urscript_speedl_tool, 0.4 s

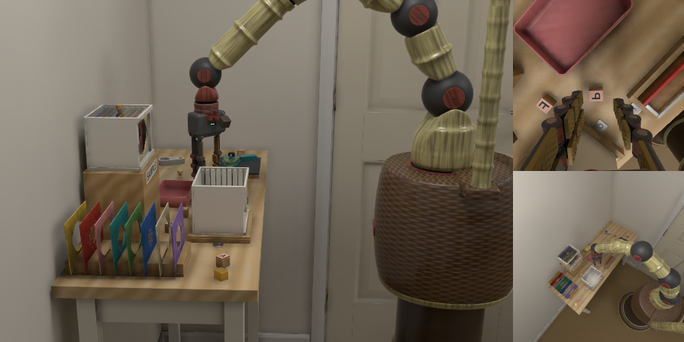R -127 507 1644, 1 100 0, 75 -1 66, 40. Camera 594, 0 29 96, 100 -1 0

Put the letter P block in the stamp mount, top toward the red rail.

speedl(in_tool([-0.001, -0.001, 0.005, -0.01, -0.01, 0.02]), a=5)
rq_move(177)
